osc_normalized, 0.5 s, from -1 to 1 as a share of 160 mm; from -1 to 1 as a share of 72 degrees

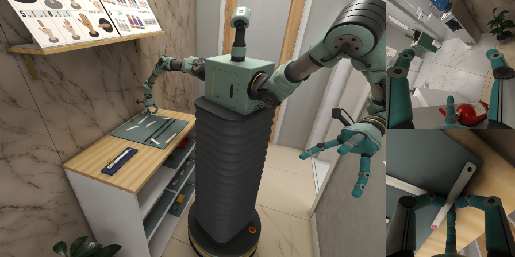R 123 -773 6, 1 -1 -100, -88 -48 0, 21, tips 0 -19 131, 14 9 131, -17 11 132. L 249 522 393, 90 -12 -41, -26 -92 -30, 142, tips 0 82 147, 71 -41 147, -71 -41 147. Base. Camera 761 601 732, -53 -68 -51, -78 62 -1

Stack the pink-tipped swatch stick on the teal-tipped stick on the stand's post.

[0.003, -0.004, 0.156, 0.000, 0.000, 0.000, 0.79, 0.000, 0.010, 0.002, -0.005, -0.001, 0.007, 0.000, 0.000, 0.000, 0.000, 0.000, 0.000, 0.000, 0.000, 0.000, -1.00, 0.000, 0.000, 0.000, 0.000, 0.000, 0.000, 0.000, 0.000, 0.000, 0.000, 0.000, 0.000]
